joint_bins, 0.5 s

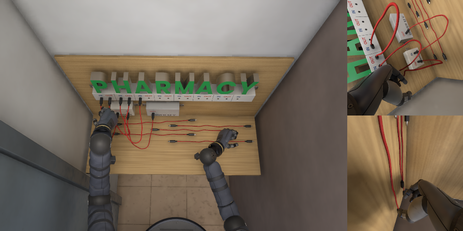R joints 21 3 -22 92 -48 -80 -1, 595 -269 28, 5 -82 -57, 100 2 6, 17, tips 14 24 125, 15 69 125, 6 44 74, -10 40 66, -21 39 59. L joints 41 17 -4 113 8 -102 -66, 605 328 253, 46 68 -56, -69 68 26, 11, tips 15 -28 124, 15 -65 126, 6 -43 75, -10 -40 66, -21 -40 59. Torso joints 701. Base. Camera 190 21 1287, 39 1 -92, 2 -100 0

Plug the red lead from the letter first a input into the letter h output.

131 158 121 139 154 122 134 46 128 128 128 128 128 128 128 128 128 128 128 128 128 128 128 141 128 125 144 118 115 135 29 128 128 128 128 128 128 128 128 128 128 128 128 128 128 128 128 128 128 128
